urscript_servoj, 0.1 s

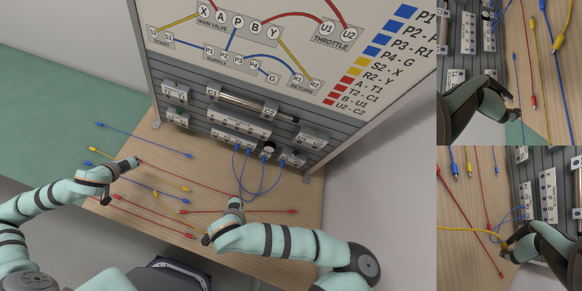R joints 94 55 -73 137 104 -133 118, 431 -138 138, 7 -47 -88, 95 31 -9, 1, tips 12 31 104, 13 52 106, 6 38 53. L joints 25 63 -10 138 64 -96 30, 473 292 102, 37 44 -82, -77 64 0, 13, tips 13 -22 104, 13 -59 106, 5 -37 62. Torso joints 182. Base. Camera 256 -41 809, 50 7 -86, 31 -94 11
servoj([1.6438, 0.9575, -1.2777, 2.3852, 1.8176, -2.3252, 2.0660]) # right
rq_move(252) # right
set_thumb([0.012, 0.031, 0.104]) # right
set_index([0.013, 0.052, 0.106]) # right
set_middle([0.006, 0.038, 0.053]) # right
servoj([0.4326, 1.1002, -0.1769, 2.4092, 1.1147, -1.6764, 0.5310]) # left
rq_move(213) # left
set_thumb([0.013, -0.022, 0.104]) # left
set_index([0.013, -0.059, 0.106]) # left
set_middle([0.005, -0.037, 0.062]) # left
set_torso([0.182])
set_base([0.000, 0.000, 0.0000])

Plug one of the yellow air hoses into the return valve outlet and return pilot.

servoj([1.6250, 0.9505, -1.4621, 2.3904, 1.7579, -2.4321, 2.3104]) # right
rq_move(255) # right
set_thumb([0.014, 0.044, 0.100]) # right
set_index([0.015, 0.038, 0.101]) # right
servoj([0.4336, 1.1009, -0.1764, 2.4094, 1.1160, -1.6776, 0.5319]) # left
set_index([0.013, -0.058, 0.105]) # left
set_middle([0.005, -0.037, 0.063]) # left
set_base([0.000, 0.000, 0.0002])
